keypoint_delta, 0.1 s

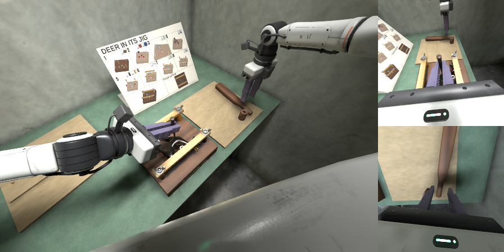R 266 460 509, 0 100 -1, 84 0 54, 44. L -48 382 283, 59 52 61, 72 0 -70, 9. Base. Head -18 53. Camera 549, 0 80 60, 100 0 0

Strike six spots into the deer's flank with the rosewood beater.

R498526497500501502501501501 L500500500493500506506500493 B500500500
